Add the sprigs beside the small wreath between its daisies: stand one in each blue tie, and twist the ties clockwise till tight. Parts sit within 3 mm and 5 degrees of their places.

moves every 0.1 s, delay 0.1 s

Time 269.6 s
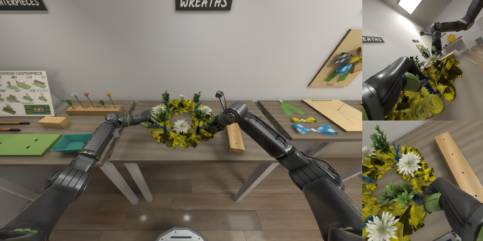C541 R528615368429570511562554556000t515541624i517552624m507544565r490542557l478541553e594591293 L467613370572568512432573493000t516459624i517450625m507456565r490458558l478459553e410600292

R499499498482517502500 Lt500492498i501507497r499500499
R499499498494505501500t502506498i500498500 L501499499t500491498
L501499499500500501500i501508497
hold
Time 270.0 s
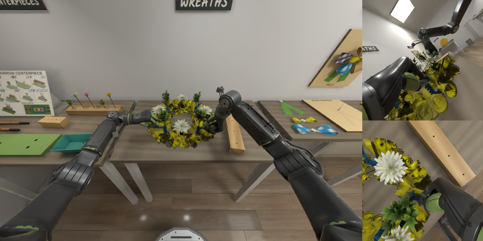C541 R528615368430570511571568518000t515541624i517552624m507544565r490542557l478541553e586589299 L467612369572568512432573501000t515460625i517451625m507455565r490458558l479459552e411599293

Lt501489497
hold
Rt500504498i500498499 Lt501493498i501505498
R500499499t500501500i500499500 L501499499t500499500i500501500
R502497497t500498500i500502500 L499497497t500502500i500499501
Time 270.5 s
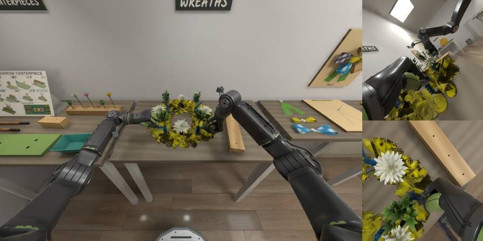C541 R528615368429570511571568518000t515541624i517552625m507544565r490542557l478541553e586589299 L467612369572568512431573501000t515461625i517451625m507455565r490458557l478459552e411598294

R505493494t500496500i500504500 L496493494t500504500i499496501
R509488493t500493500i499507500m500500501r500500501l500500501 L492488492t500507499i499491501m500500502r500500501l500501501
R513483493t500490500i498510500m500498503r500499504l500499503 L486483493t500511499i498485501m500501505r500500502l500502504
R515482495504495499500i498509501m500497504l500499504 L485483495495496499500t500507499i498484501m500501507r501503504l500501503
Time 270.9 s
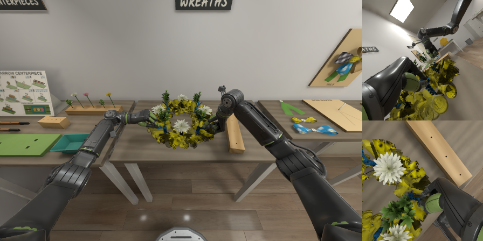C541 R530612366429570510571569518000t515537624i517556625m507544565r490542557l478541553e588588298 L465610368572568512431572501000t515465625i517450625m507455565r490458558l478459552e408599292

R510489498518482497500m500500507l500500503 L491490498481482497500m500501506r500501506l500500503
R503497500530471496500r500500502l500500502e529505476 L497497499469470495500i499495499m500500502l500500503
R501499499531469495500r500500502l500500502 L500499498467468494500i500499499m500500502l500500502e470507466
R501498499529471496500m499500502 L500499498469469495500m500500502r500500502
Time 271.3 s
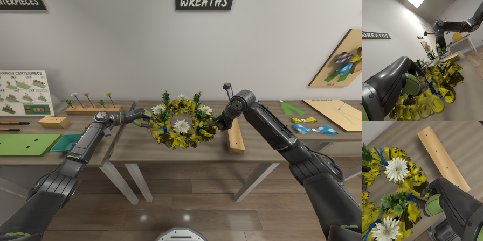C541 R534608365429570510564558550009t515530624i515564626m507543572r490541562l478541557e597588292 L461606367572569512438570466011t515471624i515435626m507456572r490460563l478460556e400602283

R500499499526475497500m499500502r500500502 L500500499473473496500r500500502l501500501e471484482
R500499500522480497500r500500502 L500499500478478496500
R500499500519483497500l501499501 L500499500480481496500r500500501
R500499500517483498500r500500502 L500499499481482496500l500501501
